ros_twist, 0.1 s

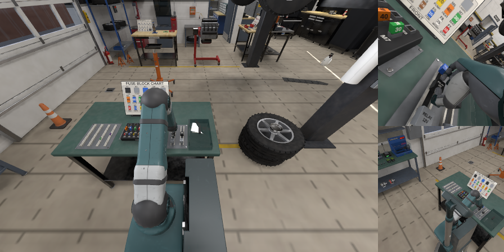R 67 -564 37, 0 0 -100, -1 -100 0, 13, tips 17 27 106, 18 66 108, 7 44 71. Base. Head -90 47. Camera -60 92 817, 0 -69 -73, -100 0 0

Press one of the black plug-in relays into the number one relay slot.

twist: {linear: {x: 0.000, y: -0.042, z: 0.149}, angular: {x: 0.00, y: 0.00, z: 0.00}}
gripper: {position: 0.000}
thumb: {thumb_x: 0.000, thumb_y: 0.000, thumb_z: 0.000}
index: {index_x: 0.000, index_y: 0.000, index_z: 0.000}
middle: {middle_x: 0.000, middle_y: 0.000, middle_z: -0.009}
cmd_vel: {linear: {x: 0.000, y: 0.000}, angular: {z: 0.00}}
head: {pan: 0.00, tilt: 0.00}
